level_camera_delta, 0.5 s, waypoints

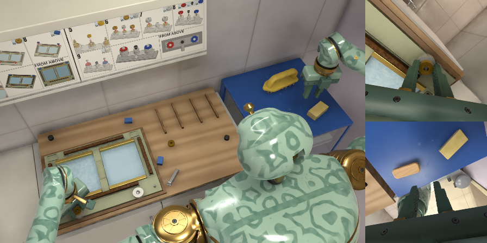R 452 878 764, 0 100 0, 99 0 11, 28. L -326 1036 407, 0 100 0, -63 0 -78, 26. Base. Camera 1938, 1 81 59, 100 -1 0

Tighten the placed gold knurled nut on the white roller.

R500501500 L500500500500444500515 B500500500
